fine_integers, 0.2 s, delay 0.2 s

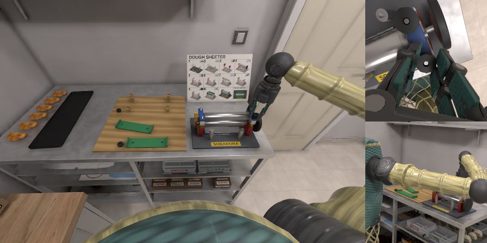R 498 -517 1029, 0 0 -100, -84 -55 0, 25. Base. Head -19 45. Camera 127 -27 1493, 66 -23 -71, -32 -95 0
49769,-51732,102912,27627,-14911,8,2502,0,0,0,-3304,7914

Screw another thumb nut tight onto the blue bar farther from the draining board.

49816,-51721,102848,19519,-24606,20,1927,4,3,1,-3299,7913
